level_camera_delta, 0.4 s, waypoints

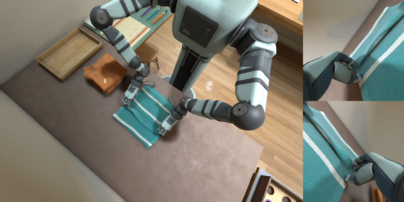R -68 811 313, -14 97 -20, -56 -24 -79, 27, tips 12 20 104, 17 59 105, 3 59 105, -11 60 102. L 113 810 161, -16 97 -18, 66 24 71, 26, tips 12 -20 104, 17 -59 105, 4 -59 105, -11 -59 102. Base. Camera 1616, 6 93 37, 100 -7 0

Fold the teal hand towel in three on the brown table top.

R521491524509500492501t500500500i500501500m500500500r500500500 L519491524509500493502t500501500i500499500m500499500r500499500 B500500500
